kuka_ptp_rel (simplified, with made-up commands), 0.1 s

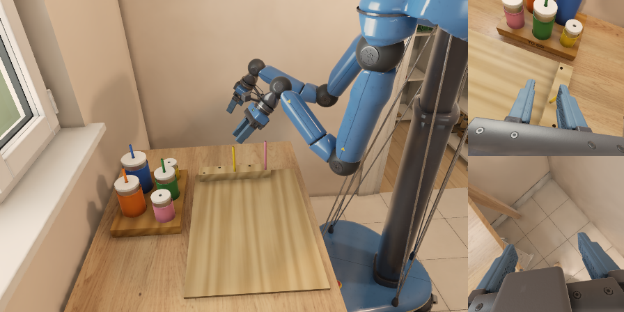R joints 0 21 93 0 -85 8, 660 -215 884, 49 0 -87, -12 -99 -6, 94. L joints -24 2 129 -37 -102 -139, 493 176 967, 57 39 -73, 56 -83 0, 34. Torso joints 644. Base. Camera 95 1162 1587, 33 -77 -55, -93 -36 -5

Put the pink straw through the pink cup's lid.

R: PTP_REL {A1 0.01, A2 0.02, A3 -0.06, A4 0.01, A5 0.02, A6 -0.01}
L: PTP_REL {A1 -4.39, A2 -1.74, A3 1.31, A4 -2.61, A5 -0.67, A6 2.21}
